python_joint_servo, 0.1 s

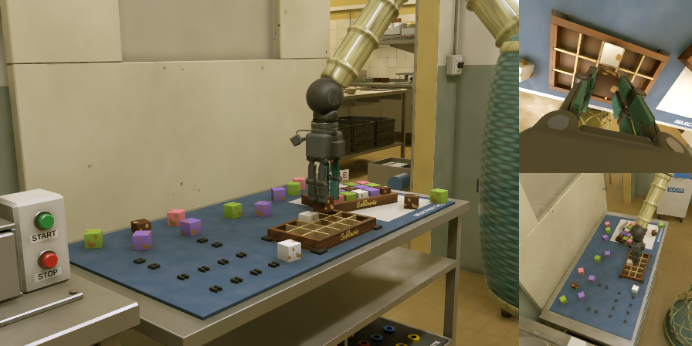R joints 145 15 29 125 -49 -38 68, 577 -83 111, 1 0 -100, -15 -99 0, 36. Torso joints 578. Camera -28 1115 427, 54 -82 -19, -84 -55 -2
arm.servo_j([2.535, 0.259, 0.501, 2.190, -0.854, -0.663, 1.187])
arm.gripper.move(0.036)
torso.move(0.578)

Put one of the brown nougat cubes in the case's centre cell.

arm.servo_j([2.528, 0.251, 0.504, 2.190, -0.847, -0.663, 1.192])
arm.gripper.move(0.035)
